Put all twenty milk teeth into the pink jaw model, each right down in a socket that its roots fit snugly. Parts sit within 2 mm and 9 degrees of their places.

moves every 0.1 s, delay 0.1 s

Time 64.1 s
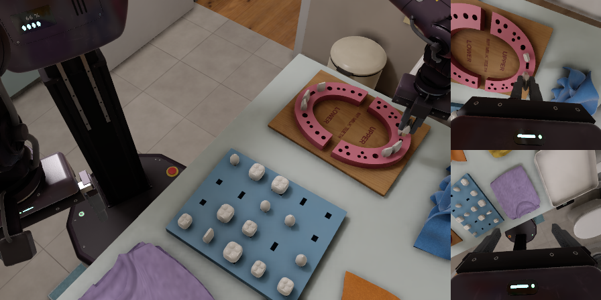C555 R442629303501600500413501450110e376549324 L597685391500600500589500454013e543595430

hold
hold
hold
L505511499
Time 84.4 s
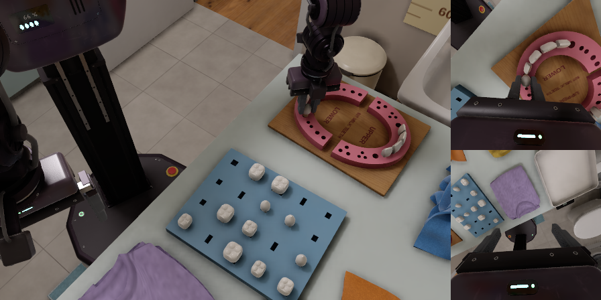C555 R442629303501600500413501450110e377549324 L545697413500600500599500516020e534597475

L501512499
L501510499
L502507499
hold
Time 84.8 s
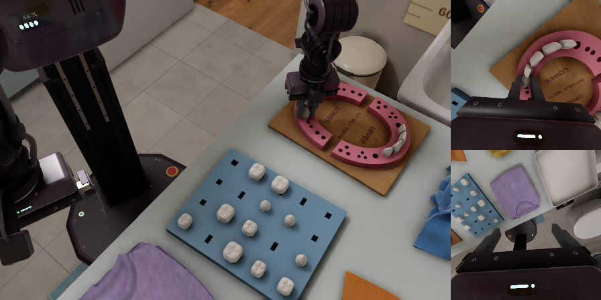C555 R442629303501600500413501450110e376549324 L545700412500600500599500516020e534598474

hold
hold
L502505499501500501516
hold
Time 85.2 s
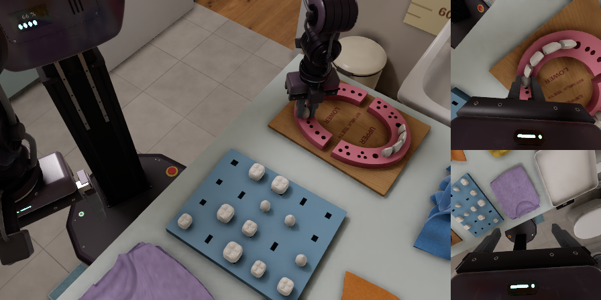C555 R442629303501600500413501450110e377549324 L545700412500600500599500516020e535598473

hold
hold
hold
hold
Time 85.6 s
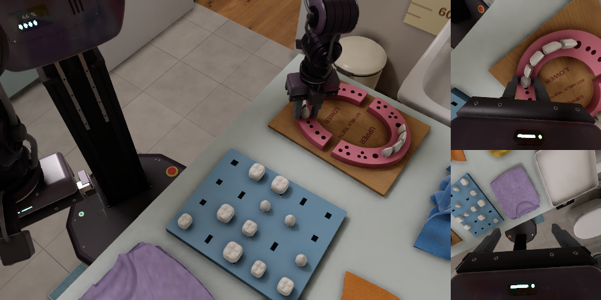C555 R442629303501600500413501450110e377549324 L545701412500600501599500516036e535598473

L501496500
L501485500
L500478497500501500500
L499476492500503500500
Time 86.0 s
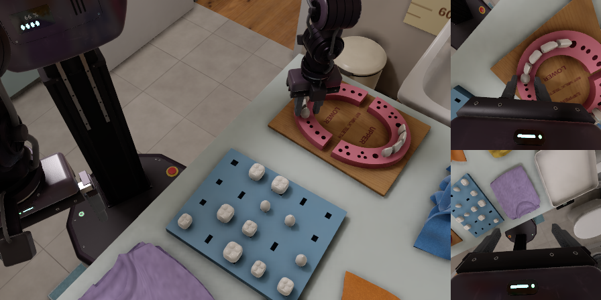C555 R442629303501600500413501450110e376549324 L545696412500600501599500516036e534597474

L497481482500506500500
L496489471500509500500
L495496460500513501500
L493501451500515501500
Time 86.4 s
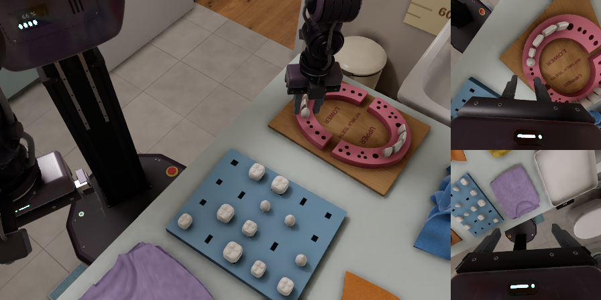C555 R441629303501600500413501450110e376549324 L542688403501600500600499504036e536597471

Re478498501 L492504446501515501500e515498455
L490505445500515500500
L490504445500516500500
L487507447500516501500
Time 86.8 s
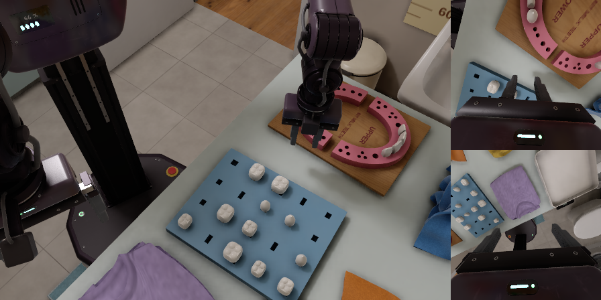C555 R443629302501600500413501450110e377549324 L538688379500600500598500480036e543598450

L488507446500515500500
L489508446500515500500
L490509449499515500500
L492510455499514500500
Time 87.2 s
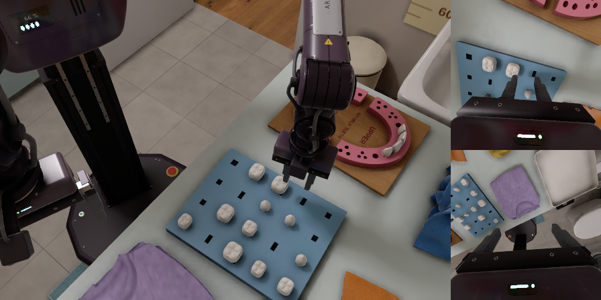C555 R442629303501600500413501450110e376549324 L533691356500600501591501458036e543600426

L495508465500511500500e490494466
L497507476500507500500e492488474
L500505486500504500500e495488485
L501503494e498491495
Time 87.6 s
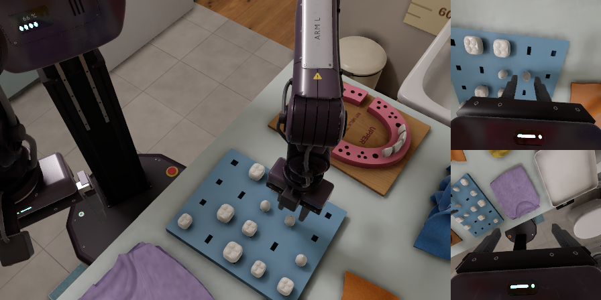C555 R442629303501600500413501450110e376549324 L530693343500600501583500445036e538600410

L501502498
hold
hold
L500508498
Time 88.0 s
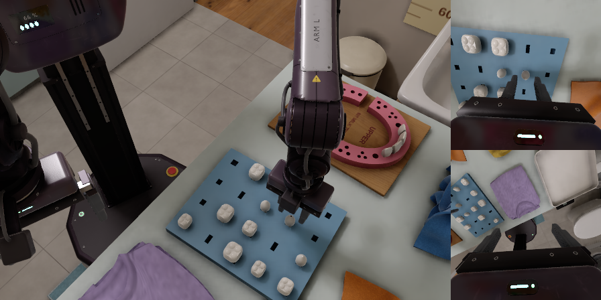C555 R442629303501600500413501450110e376549324 L530693342500600501583500444036e538599408

L500515498
L501519499
L502519499
L502516499
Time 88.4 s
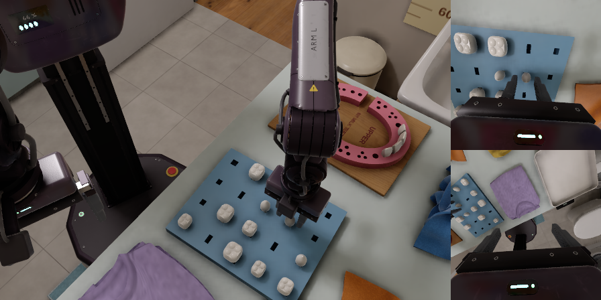C555 R442629303501600500413501450110e376549324 L529699342500600501583500444036e537601407

L502511498
L501507499
hold
hold
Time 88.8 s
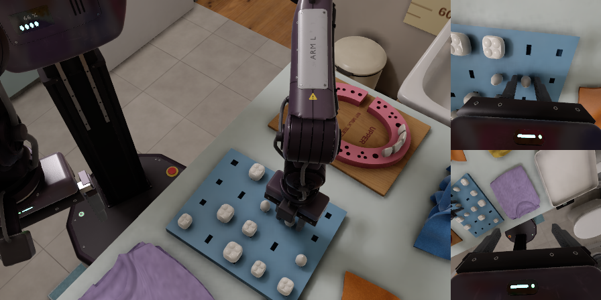C555 R442629303501600500413501450110e376549324 L529702342500600501583500444036e537603406

hold
L501502498500500501464
hold
L502503499500500500500
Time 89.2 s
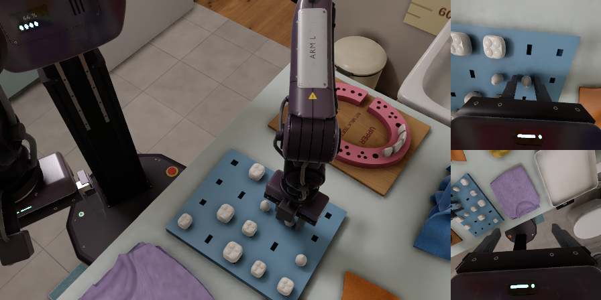C555 R442629303501600500413501450110e376549324 L529702342500600501583500444036e537603407

L502503499
hold
hold
L501502498
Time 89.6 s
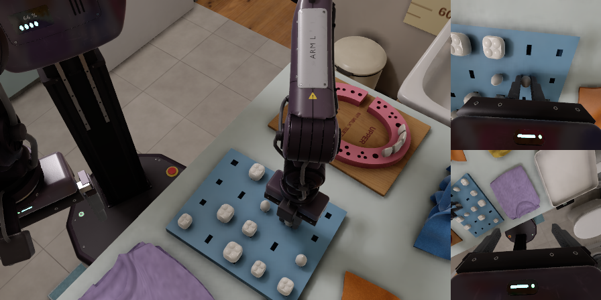C555 R442629303501600500413501450110e376549324 L529702342500600500583500444020e537603407

L501497498
L501490499
L501482499
L502476499
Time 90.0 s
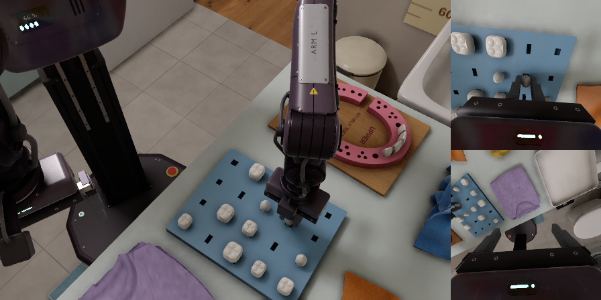C555 R442629303501600500413501450110e376549324 L529699342500600500583500444020e537602407

L507475502500503501500e504477509
L512478507500507501500e505472512
L522483514500511500500e506476518
L531490521501516500500
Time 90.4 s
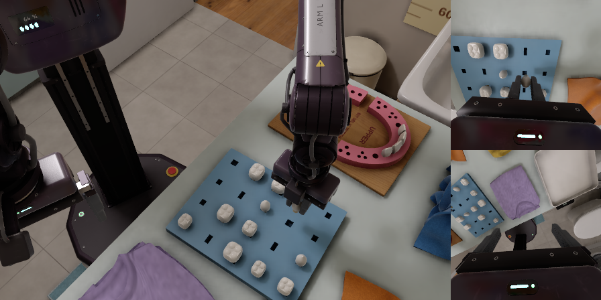C555 R442629303501600500413501450110e376549324 L533687344500600500578500438020e539595411

L541497529501520501500
L548501533500522501500
L550503534500523500500
L550503535500523500500e504491532
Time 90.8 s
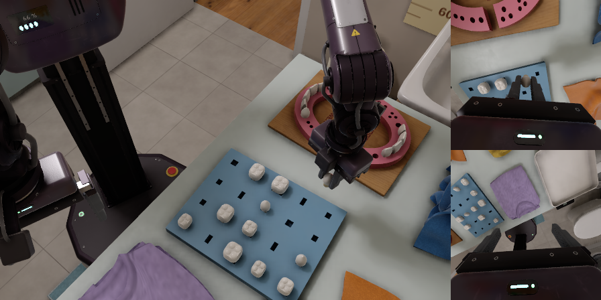C555 R442629303501600500413501450110e376549324 L551685358500600500556500417020e542592423

L549503534500523500500e503493531
L547503534501523500500
L543503531501521500500
L538503526500518500500
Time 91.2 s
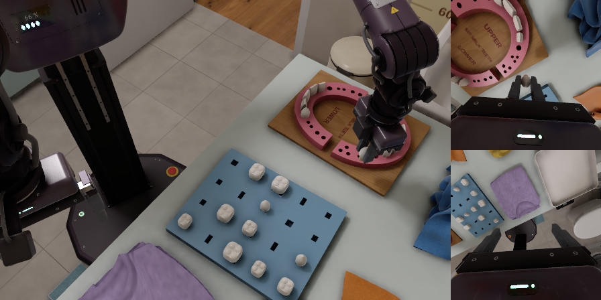C555 R442629303501600500413501450110e376549324 L572685374500600500523500403020e543591433

L528503518500513500500
L519503511500509500500
L511503505
hold
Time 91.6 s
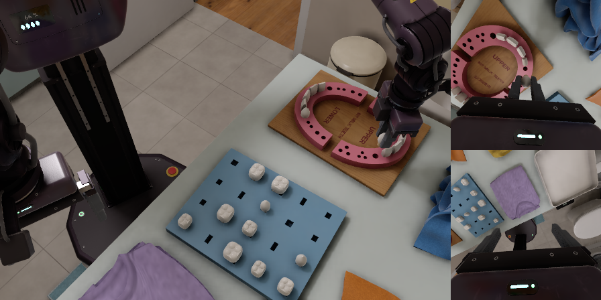C555 R442629303501600500413501450110e376549324 L582685382500600500505500400020e544592435

hold
hold
L503511498
L503519498
L503523499
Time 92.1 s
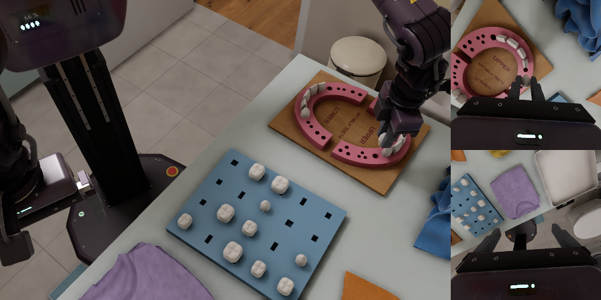C555 R442629303501600500413501450110e376549324 L582687382500600500505500400020e544592435

L503523498
L503521499
L503517499
L503514499500500500500
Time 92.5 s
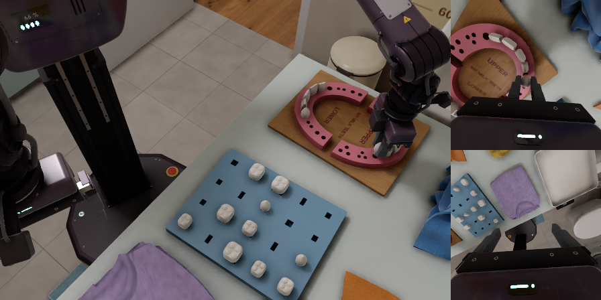C555 R442629303501600500413501450110e376549324 L582695382500600500505500400020e544596432

L502512499
L503512499
L503511499
hold
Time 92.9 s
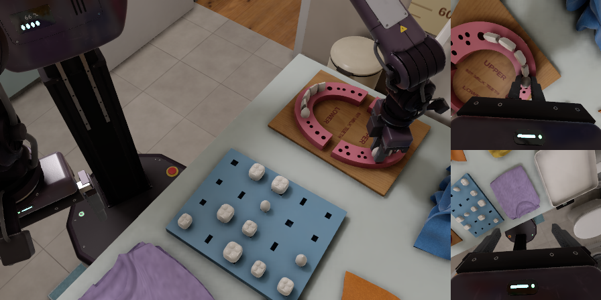C555 R442629303501600500413501450110e376549324 L582700382500600500505500400020e543598431

L503505499
hold
hold
L503505499501500501516
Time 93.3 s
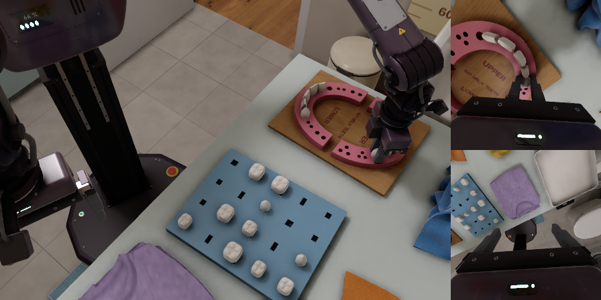C555 R442629303501600500413501450110e376549324 L582700382501600500505500400020e543598430

hold
hold
hold
L503504499
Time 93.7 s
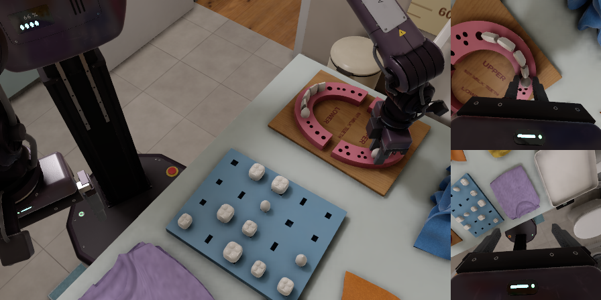C555 R442629303501600500413501450110e376549324 L582701382500600501505501400035e543598429

hold
L503497499
L503487499500500500500
L500479498500498500500
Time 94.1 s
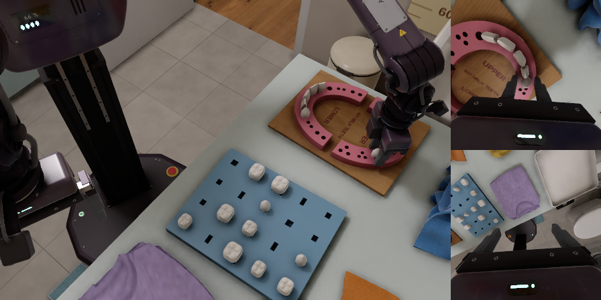C555 R442629303501600500413501450110e376549324 L582700382500600501505501400036e543598430

L495477496500496500500
L487481491500493501500
L476488486500488501500
L466495481500484500500
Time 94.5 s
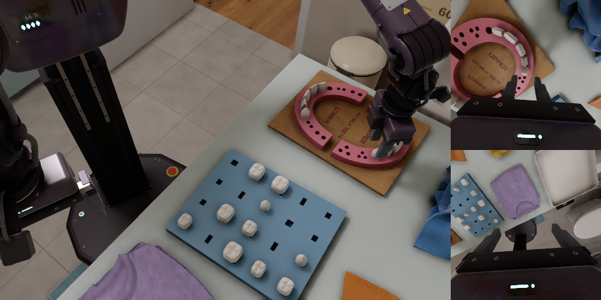C555 R442629303501600500413501450110e375549324 L578690380500600500511500401036e544594435

L459500477500482500500
L454504476501481501500
L453505475501481501500
L453506474500480501500
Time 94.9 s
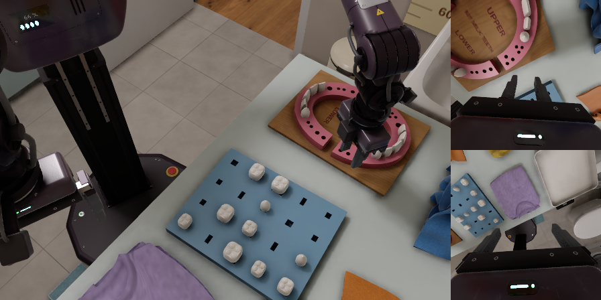C555 R442629303501600500413501450110e376549324 L560688371501600500537500407036e544594435

L452508475500480501500
L452509476500481501500e497498481
L452509475500481501500
L455509476500481501500
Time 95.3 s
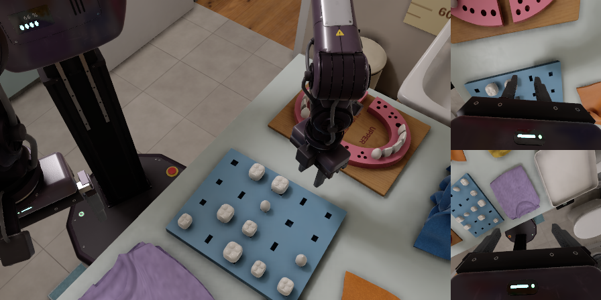C555 R442629303501600500413501450110e376549324 L538690360500600500562500422036e543596427

L461509479500483500500
L470508484500486500500
L480507489500491501500
L490505493500495501500
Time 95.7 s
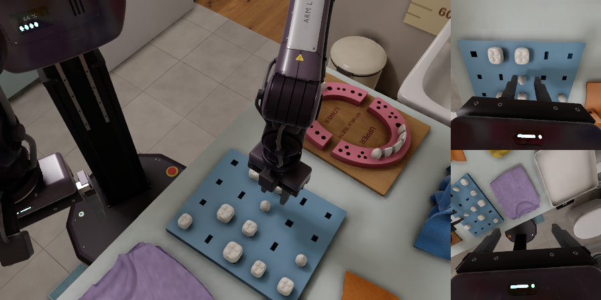C555 R442629303501600500413501450110e376549324 L520693352501600500580500440036e541599416

L497504497
hold
hold
hold
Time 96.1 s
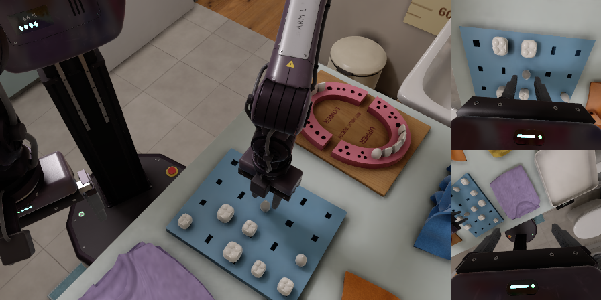C555 R442629303501600500413501450110e377549324 L517694350500600500583500444036e540600414

L501508499
L501514499
L501518499
L501518498e498501495
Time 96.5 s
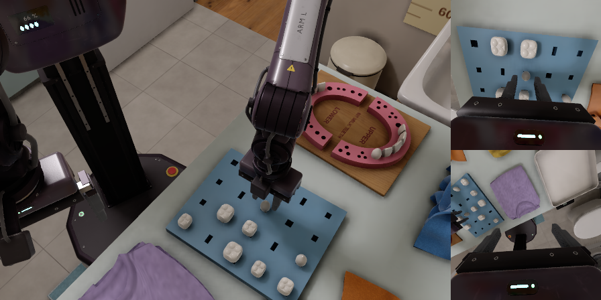C555 R442629303501600500413501450110e376549324 L517696350500600500583500444036e540601414

L502515498e498498494
L501511498
L501507499
hold
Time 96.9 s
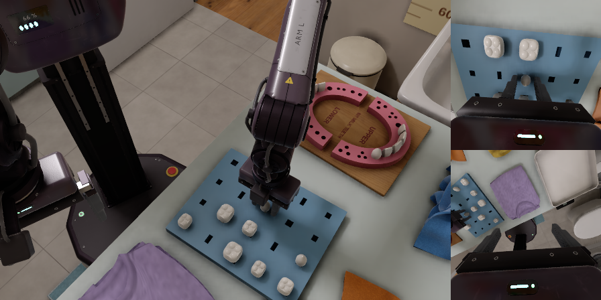C555 R442629303501600500413501450110e376549324 L517702350500600501583500444036e539603412

hold
L501502500500500501464
hold
L502503499500500500500
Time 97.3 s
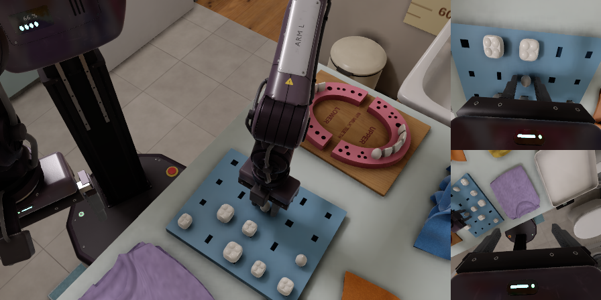C555 R442629303501600500413501450110e376549324 L517702350500600500583500444036e539603412

hold
hold
hold
L501502499
L501497499
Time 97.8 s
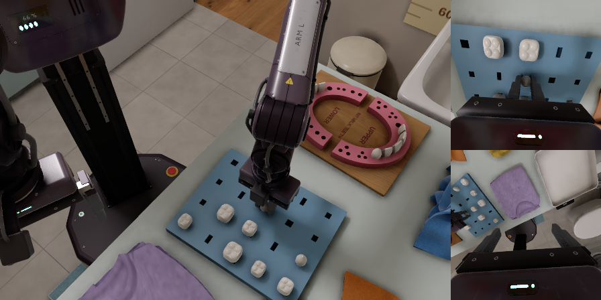C555 R442629303501600500413501450110e376549324 L517702350500600500583500444020e539603412

L501490498
L501481498
L502476500
L504475504500502500500
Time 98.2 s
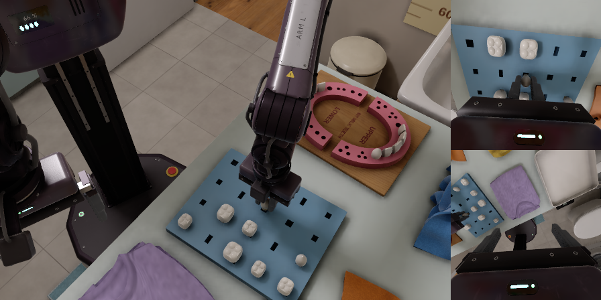C555 R442629303501600500413501450110e376549324 L517697350500600500583500444020e540601414

Re480497501 L507477511500505501500e504481513
L514483522501509501500e505477521
L520490533501512500500e507481533
L526496544500514501500e506490547
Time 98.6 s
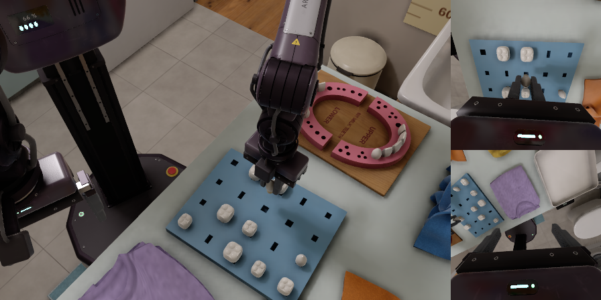C555 R442629303501600500413501450110e376549324 L520686356500600500578500438020e542594421

L531501551500516501500
L531503554500516500500
L531502553500516500500
L530503553501517500500
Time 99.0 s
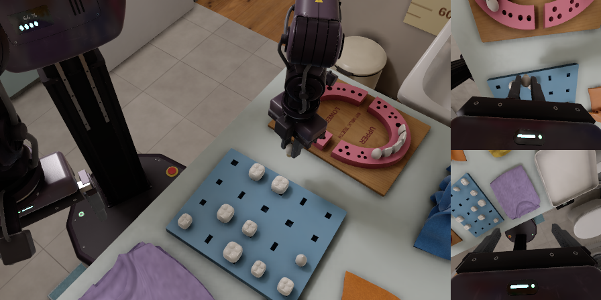C555 R442629303501600500413501450110e377549324 L532685378500600499562499421020e543593446

L530503552501517500500
L531503553501517500500
L531503553500516500500
L531503553500516501500
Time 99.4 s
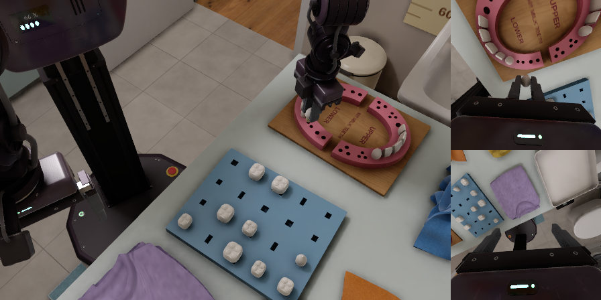C555 R442629303501600500413501450110e376549324 L545685402500600500539500408020e537597470

L531504553501517501500e472501542
L528504547501516500500e475492535
Re479497502 L524503539500513500500e477487528
Re479498502 L519502528500510500500e481487522
